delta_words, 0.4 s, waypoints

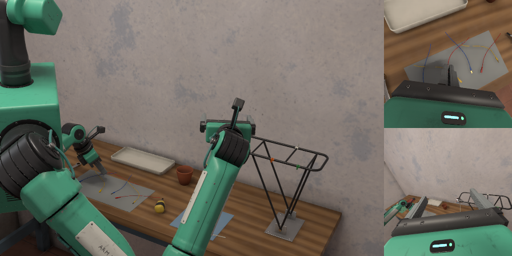R 107 542 1235, 2 7 100, 100 1 -2, 110. L -321 976 1696, 45 87 21, 44 -1 -90, 3. Camera 1796, 1 42 91, 100 -3 0

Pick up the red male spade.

R right 0 L left 23 up 79 away 9 ccw 8 tipleft 1 close 2
